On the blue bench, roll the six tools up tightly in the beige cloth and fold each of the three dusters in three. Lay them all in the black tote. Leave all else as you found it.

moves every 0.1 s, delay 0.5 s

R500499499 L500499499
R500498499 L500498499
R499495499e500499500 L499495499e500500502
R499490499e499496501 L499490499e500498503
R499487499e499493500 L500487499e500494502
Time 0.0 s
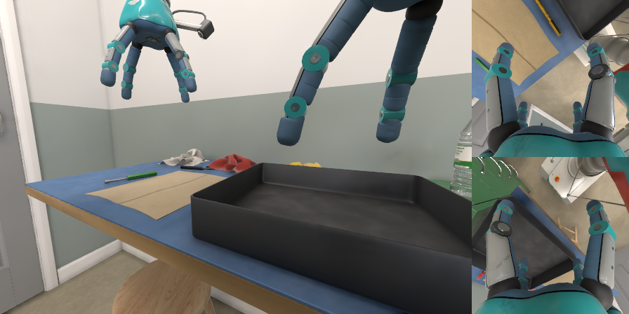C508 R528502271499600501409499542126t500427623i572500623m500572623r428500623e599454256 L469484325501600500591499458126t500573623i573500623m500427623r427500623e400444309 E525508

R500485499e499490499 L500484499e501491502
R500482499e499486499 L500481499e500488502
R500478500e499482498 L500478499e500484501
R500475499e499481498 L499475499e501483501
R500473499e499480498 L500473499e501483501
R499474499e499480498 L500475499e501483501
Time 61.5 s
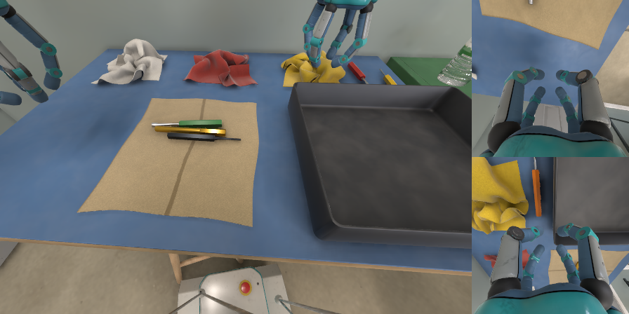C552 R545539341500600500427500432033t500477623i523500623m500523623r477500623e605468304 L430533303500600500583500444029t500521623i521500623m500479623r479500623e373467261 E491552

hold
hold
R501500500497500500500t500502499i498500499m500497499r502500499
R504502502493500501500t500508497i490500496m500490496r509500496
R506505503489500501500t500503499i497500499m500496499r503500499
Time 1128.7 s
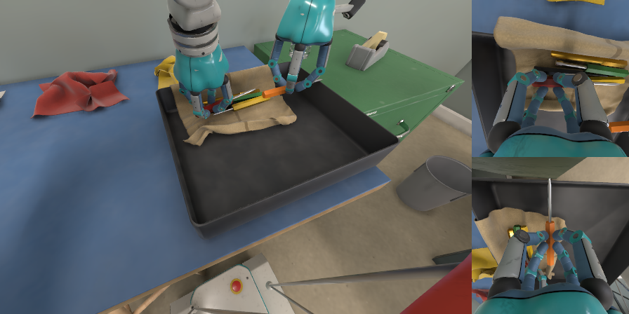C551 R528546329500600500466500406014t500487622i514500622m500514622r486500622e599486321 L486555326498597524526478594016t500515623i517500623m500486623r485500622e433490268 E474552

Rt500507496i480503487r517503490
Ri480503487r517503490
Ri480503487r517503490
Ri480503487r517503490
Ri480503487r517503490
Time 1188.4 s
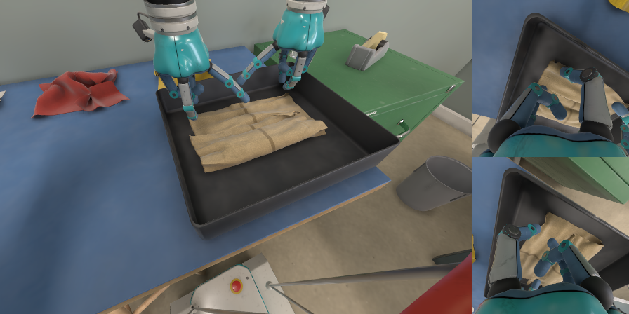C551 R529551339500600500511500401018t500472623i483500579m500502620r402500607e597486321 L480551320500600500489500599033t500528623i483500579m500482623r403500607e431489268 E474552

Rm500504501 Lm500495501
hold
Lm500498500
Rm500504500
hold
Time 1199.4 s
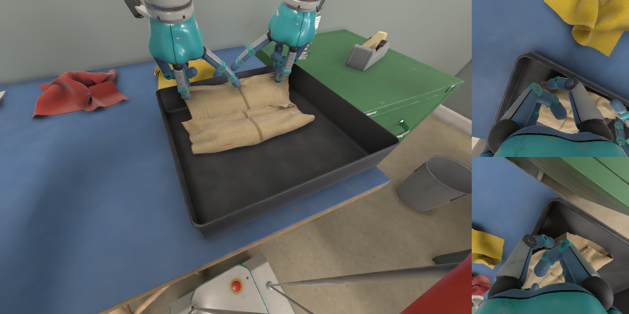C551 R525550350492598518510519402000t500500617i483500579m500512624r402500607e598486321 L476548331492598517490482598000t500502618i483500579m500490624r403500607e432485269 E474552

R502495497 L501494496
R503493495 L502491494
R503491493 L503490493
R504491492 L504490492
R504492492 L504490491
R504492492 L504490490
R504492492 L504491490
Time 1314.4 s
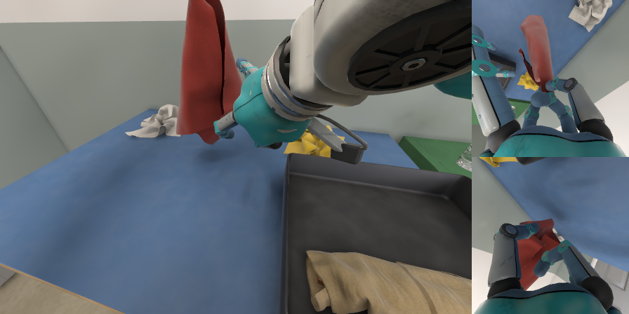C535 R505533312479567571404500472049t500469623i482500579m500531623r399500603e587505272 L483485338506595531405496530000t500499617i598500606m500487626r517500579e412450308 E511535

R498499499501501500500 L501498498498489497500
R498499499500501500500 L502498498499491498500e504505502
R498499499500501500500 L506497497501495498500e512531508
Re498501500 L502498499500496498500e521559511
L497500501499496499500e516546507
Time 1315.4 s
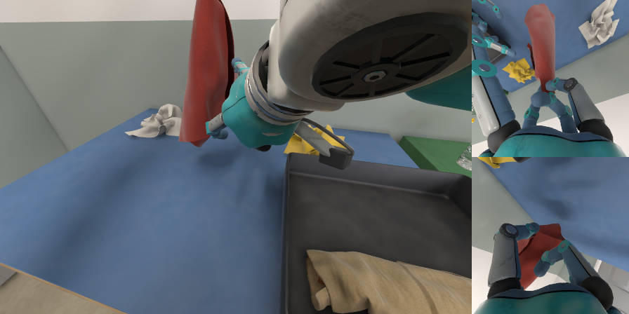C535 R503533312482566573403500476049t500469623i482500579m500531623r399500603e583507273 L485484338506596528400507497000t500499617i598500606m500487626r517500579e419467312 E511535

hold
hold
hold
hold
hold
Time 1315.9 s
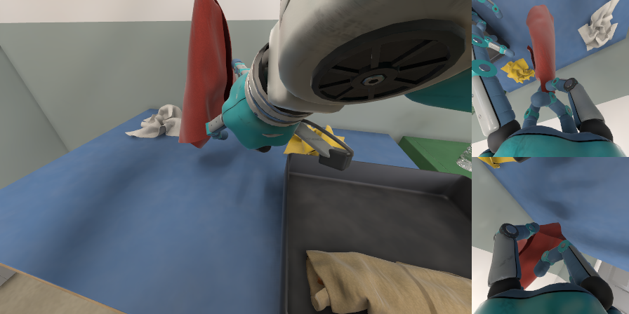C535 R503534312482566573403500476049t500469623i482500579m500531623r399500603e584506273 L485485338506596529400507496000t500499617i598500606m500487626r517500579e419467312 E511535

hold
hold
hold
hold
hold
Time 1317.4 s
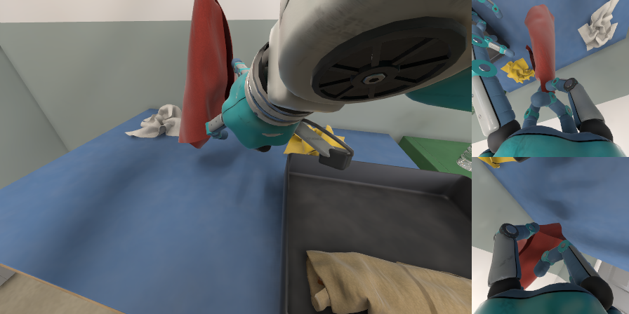C535 R503534312482566573403500476049t500469623i482500579m500531623r399500603e584506273 L485485338506596529400507496000t500499617i598500606m500487626r517500579e419467311 E511535

hold
hold
hold
hold
hold
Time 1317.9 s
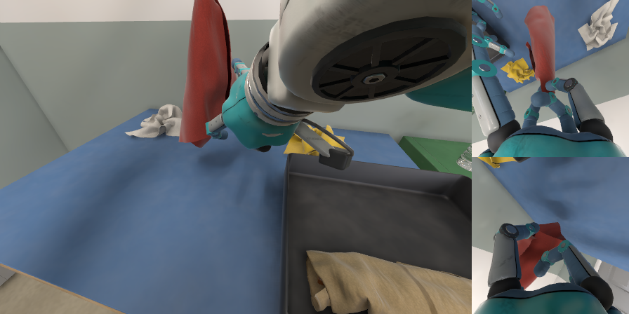C535 R503534312482566573403500476049t500469623i482500579m500531623r399500603e584506273 L485485338506596529400507496000t500499617i598500606m500487626r517500579e419467311 E511535

hold
hold
hold
hold
hold
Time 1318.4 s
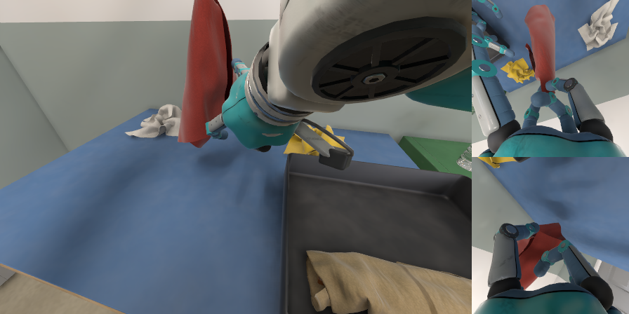C535 R503534312482566573403500476049t500469623i482500579m500531623r399500603e584506273 L485485338506596529400507496000t500499617i598500606m500487626r517500579e419467311 E511535

hold
hold
Rt500503501m500496501
hold
Rm500496501
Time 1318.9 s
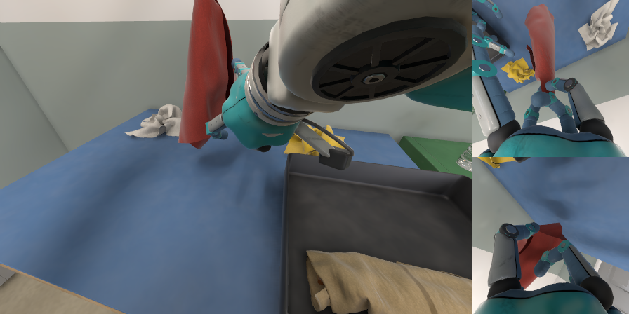C535 R503534312482566573403500476049t500469623i482500579m500531623r399500603e584506273 L485485338506596529400507496000t500499617i598500606m500487626r517500579e419467311 E511535

Rt500501500m500495500
Rm500494500
Rm500494499
Rm500495499
hold
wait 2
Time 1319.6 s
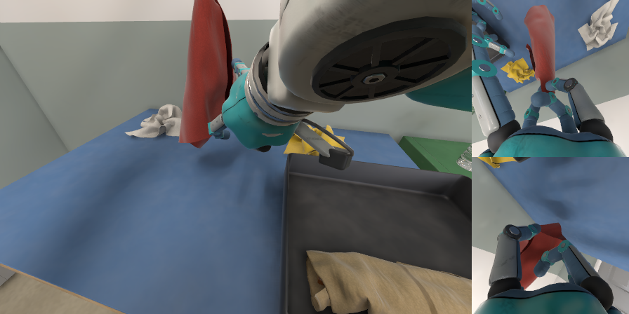C535 R503534312482566573403500476041t500472624i482500579m500526624r399500603e584506273 L485485338506596529400507496000t500499617i598500606m500487626r517500579e419467311 E511535

hold
R499499501503502501500
R498499503506503501500
R498499506508504501500
R498499508510505501500
R497499508512506502500
R496499508512506502500
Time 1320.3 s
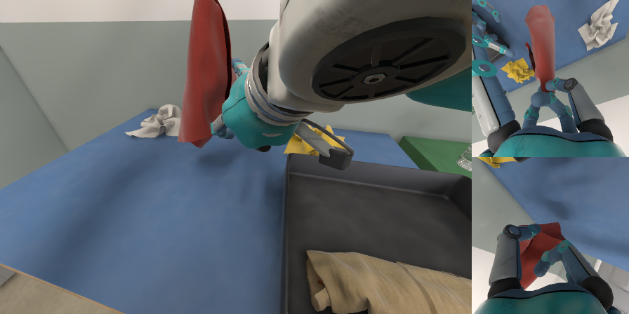C535 R503533312482566573403500476035t500472623i482500579m500521623r399500603e583506273 L485485338506596529400507496000t500499617i598500606m500487626r517500579e419467311 E511535

R497499509512506501500
R497499508512506501500
R497500508512506501500
R497500508511506502500
R498499508511506502500
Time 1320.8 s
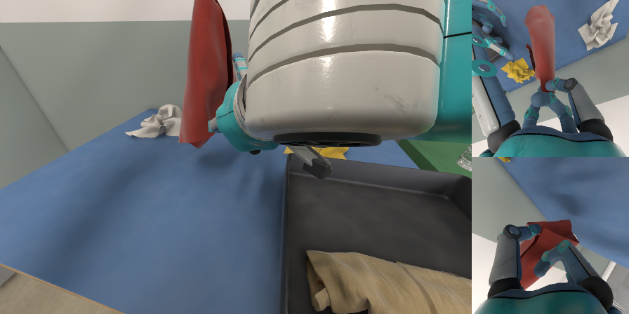C535 R501533317489549587401501486035t500472623i482500579m500521623r399500603e579509272 L484485338506596529400507496000t500499617i598500606m500487626r517500579e419467311 E511535

R498499508511506501500
R497500511510505500500
R497500515507505500500
R498499515506505500500
R499499514505504500500
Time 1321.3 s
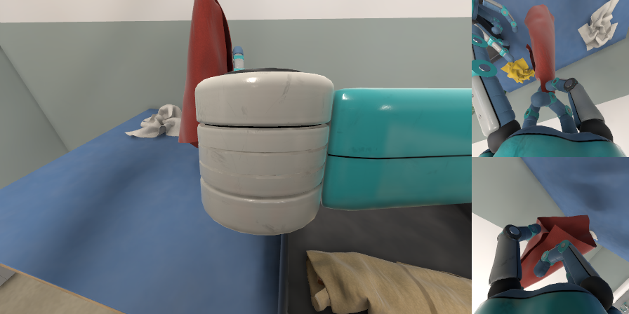C535 R500533323498528596400500498035t500472623i482500579m500521623r399500603e573513271 L485485338506596529400507496000t500499617i598500606m500487626r517500579e419467311 E511535

R498499510504503500500
R499499507503502500500
R500499503
hold
hold
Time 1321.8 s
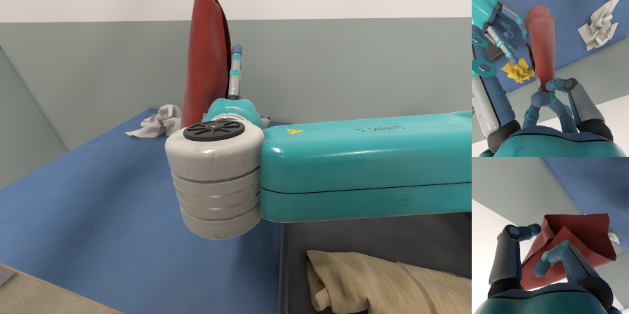C535 R499533330506515599400500506035t500472623i482500579m500521623r399500603e566514271 L485485338506596529400507496000t500499617i598500606m500487626r517500579e419467311 E511535

hold
hold
hold
hold
hold
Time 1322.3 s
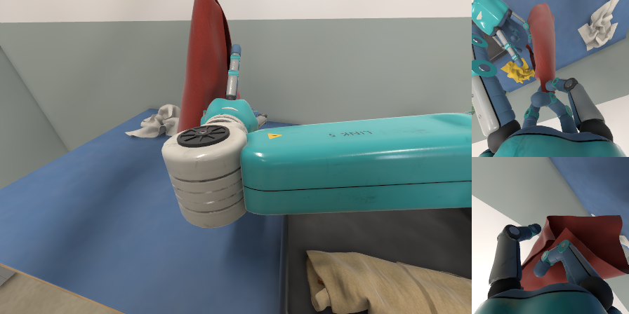C535 R499533333508512599400500508035t500472623i482500579m500521623r399500603e565514271 L485485338506596529400507496000t500499617i598500606m500487626r517500579e419467311 E511535

R500499501
R500498503
R500498506
R500498507
R501498507
R501498507e499495503
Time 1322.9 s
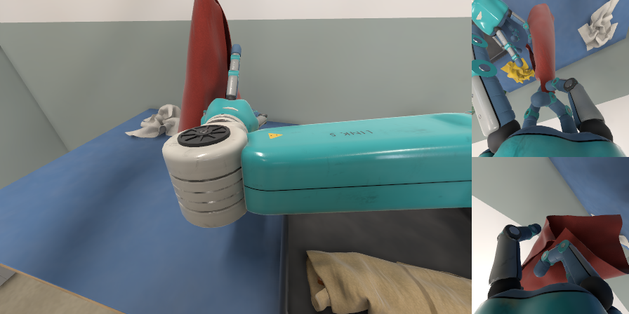C535 R499533333508512599400500508035t500472623i482500579m500521623r399500603e565514271 L485485338506596529400507496000t500499617i598500606m500487626r517500579e419467311 E511535

R501499507 Le500504500
R501499506
R501498505
R500498503
hold
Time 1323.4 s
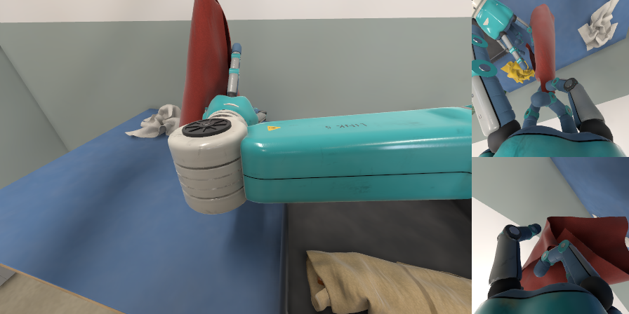C535 R500533337508512599400500509035t500472623i482500579m500521623r399500603e564512272 L485485338506596529400507496000t500499617i598500606m500487626r517500579e419467311 E511535

hold
hold
hold
hold
hold
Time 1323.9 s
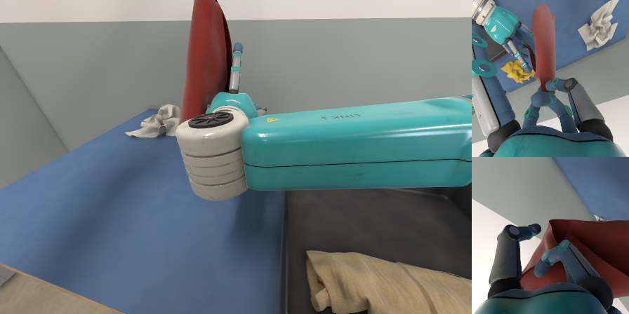C535 R500533340508512599400500508035t500472623i482500579m500521623r399500603e564511272 L484485338506596529400507496000t500499617i598500606m500487626r517500579e419468311 E511535

Rt500506502m500496501
Rt500506501
Rt500506501m500496500
Rt500507500m500495500
Rt500507500m500495499
Rt500508499m500495499
Rt500510498m500494499
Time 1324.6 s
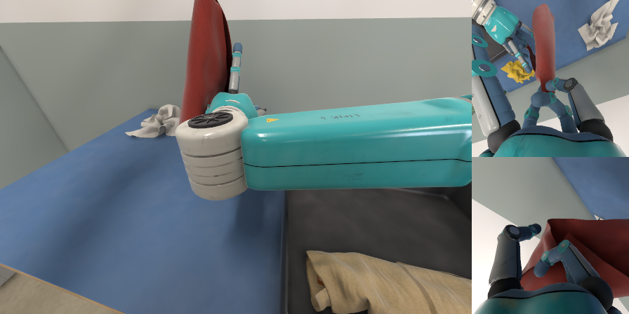C535 R500533340508512599400500508029t500476625i482500579m500518624r399500603e564511272 L485485338506596529400507496000t500499617i598500606m500487626r517500579e419468311 E511535

Rt500510497m500494498
Rt500510497m500494498
Rt500508497m500494498
Rt500507496m500494498
Rt500504497
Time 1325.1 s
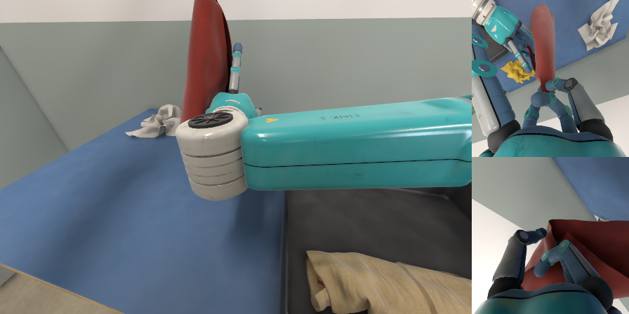C535 R500533340508512599400500508014t500485624i482500579m500513623r399500603e564511272 L485485338506596529400507496000t500499617i598500606m500487626r517500579e419468311 E511535

hold
hold
Rt500505497
hold
hold
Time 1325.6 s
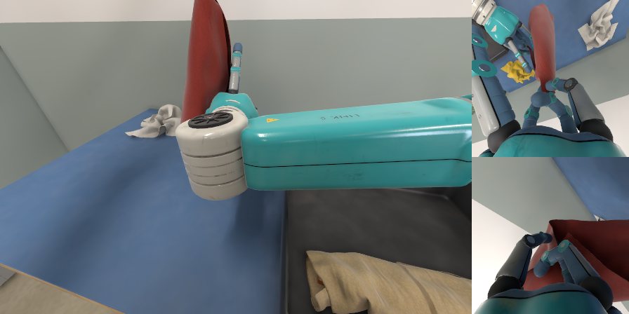C535 R500533340508512599400500508000t500495622i482500579m500508622r399500603e564511272 L485485338506596529400507496000t500499617i598500606m500487626r517500579e419468311 E511535

hold
hold
hold
hold
hold
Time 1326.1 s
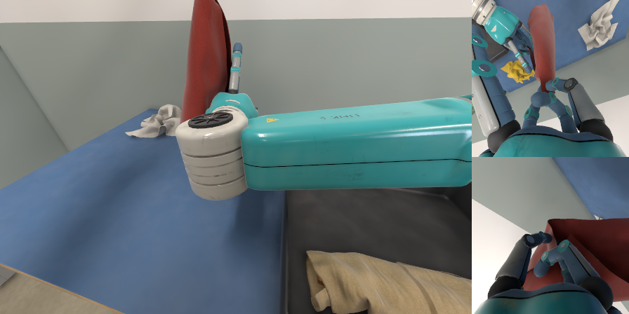C535 R500533340508512599400500508000t500494622i482500579m500507622r399500603e564511272 L485485338506596529400507496000t500499617i598500606m500487626r517500579e419468311 E511535

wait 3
R500496499499499498500 L498498499500502500500
R501494498497498496500 L495498499501505502500e493494499
R501491497495496494500 L493498499502508503500e487489498
R501490496494495493500e506494504 L491498499502511504500e486486497
R501489496494495492500e509487507 L490498500501512505500e485485496
R502489496494495491500 L490499500501512505500e485484495
R502489497493495491500 L490498500502512504500e486486495
R501489496493494492500 L490498499502512504500e487488495
R501488496494494492500 L490498499501512504500e487485494
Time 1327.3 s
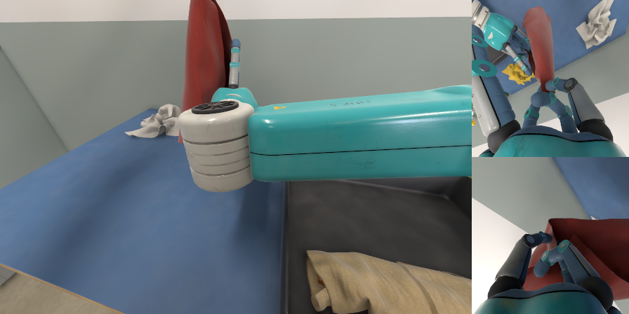C535 R500530339505518598400509503000t500494622i482500579m500507622r399500603e567508274 L482484338505595530400503508000t500499617i598500606m500487626r517500579e415463311 E511535

R502489496493495492500 L490498500501512504500
R502489497493495492500 L490498500502512504500
R502489497494495492500 L490499500502512505500
R502488496494495492500 L490499500502512505500
R502488495493494492500 L491499500502512504500
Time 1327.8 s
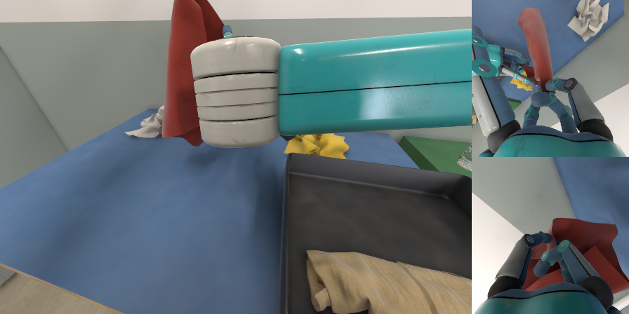C535 R501525337499530595403524491000t500494622i482500579m500507622r399500603e572500277 L476484338504595532405494531000t500499617i598500606m500487626r517500579e407455308 E511535

R502488496493494491500 L491499500502511504500
R501488496494495492500 L490499500502511505500
R501488497494495492500 L490500500502512505500
R501487497493495492500 L491500500501512504500
R501487496493495492500 L491500499501512504500
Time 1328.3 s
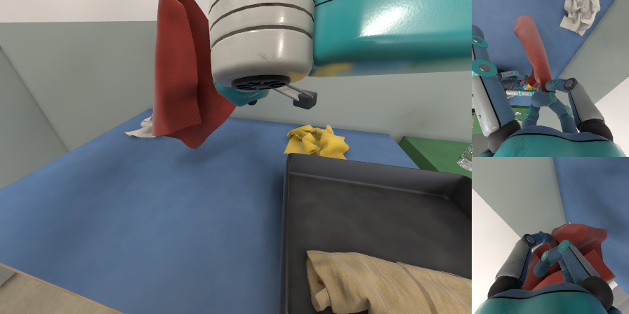C535 R502521335496541591409536480000t500494622i482500579m500507622r399500603e576492280 L472484339504594534414486550000t500499617i598500606m500487626r517500579e402455306 E511535

R501487496493494491500 L491501499502512504500
R500486496494494491500 L491501500502512504500
R500487496494495492500 L492501500502512505500
R500487496493495492500 L493501499502512505500
R500486496493495492500 L492501499502511504500
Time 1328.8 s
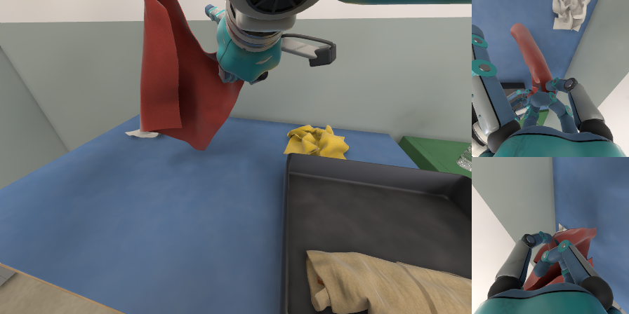C535 R503515334494553584418546466000t500494622i482500579m500507622r399500603e577483282 L466485340504593536429477567000t500499617i598500606m500487626r517500579e397455304 E511535

R499486497493495492500 L492501499502511504500
R498486497494495492500 L493502499502512504500
R498486496494494491500 L493502500502512505500
R498486496493494491500 L494501499501512505500
R497486497493495492500 L494501499501512504500
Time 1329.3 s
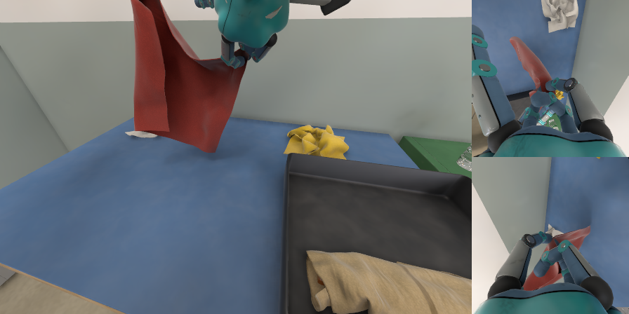C535 R503508332496566575432553450000t500494622i482500579m500507622r399500603e577474283 L462486340505592539451468581000t500499617i598500606m500487626r517500579e392456301 E511535

R497487497494495492500 L494501499502512504500
R497487497494495492500 L494501499502512504500
R497487497493495492500 L495501498502511504500
R497486497493494492500 L495501498502511504500
R497487497494494492500 L495501499502512505500
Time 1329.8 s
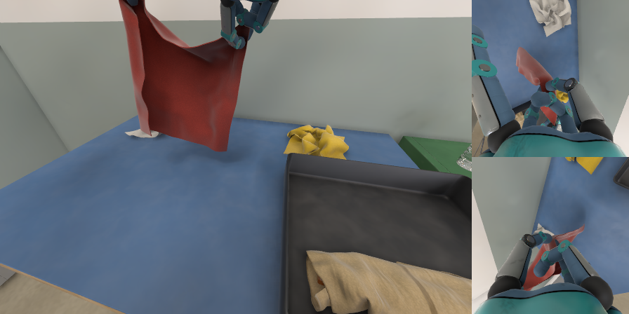C535 R503502331500574567445556438000t500494622i482500579m500507622r399500603e573465284 L458488340506592540471463588000t500499617i598500606m500487626r517500579e388456299 E511535

R497489497494495492500 L495501499502511504500
R497489497495496493500 L496501498501510503500
R497491498496497495500 L497500498501508503500
R498493498497498497500 L498499499501505502500
R500496499499499498500
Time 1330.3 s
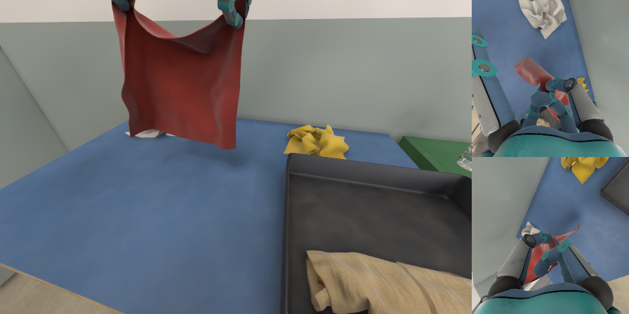C535 R501495330505582557460555426000t500494622i482500579m500507622r399500603e567458284 L455489340507591542495458591000t500499617i598500606m500487626r517500579e384457297 E511535

R500498499
L499498499500500500500
hold
hold
L500499499
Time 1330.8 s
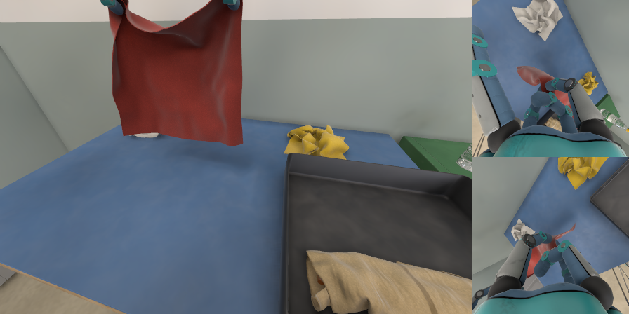C535 R500491329510585551470552420000t500494622i482500579m500507622r399500603e563454283 L454490340509590543511457590000t500499617i598500606m500487626r517500579e382457295 E511535

hold
hold
hold
hold
hold
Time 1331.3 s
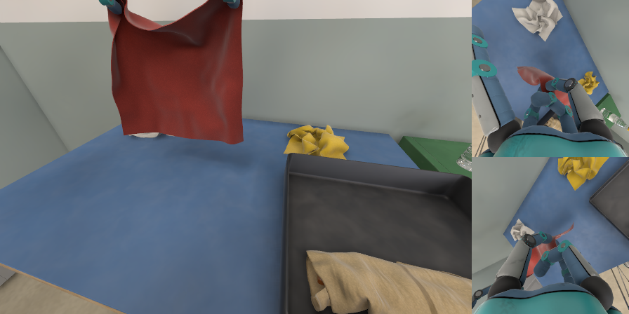C535 R500491329511585551471552420000t500494622i482500579m500507622r399500603e563454283 L453490340509590543511457590000t500499617i598500606m500487626r517500579e382457295 E511535

hold
hold
hold
hold
hold
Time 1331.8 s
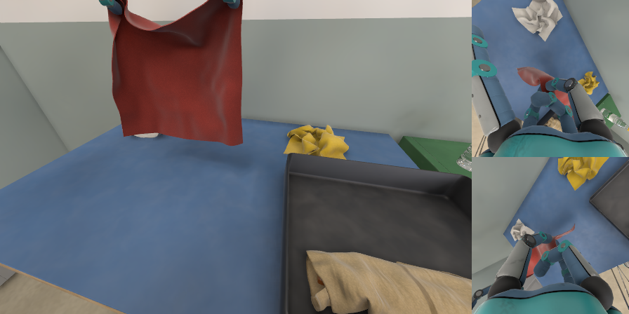C535 R500491329511585551471552420000t500494622i482500579m500507622r399500603e563454283 L453490340509590542511457590000t500499617i598500606m500487626r517500579e382457295 E511535

hold
hold
hold
hold
hold
